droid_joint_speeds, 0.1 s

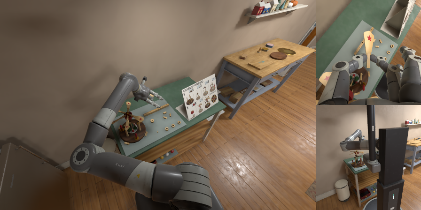R joints -60 95 -103 104 59 88 69, 666 -39 301, 28 -43 -86, -76 -64 8, 4, tips 0 -14 175, 30 95 176, 0 13 178, -30 99 175. Torso joints 845. Base. Camera 15 129 953, 64 -24 -73, -35 -94 0

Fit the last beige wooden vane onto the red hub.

[-0.30, 0.11, -0.10, -0.30, -0.65, 0.48, 1.02, 1.00, 0.000, 0.000, 0.000, 0.000, 0.000, 0.000, 0.000, 0.000, 0.000, 0.000, 0.000, 0.000, -0.016, 0.000, 0.000, 0.00]
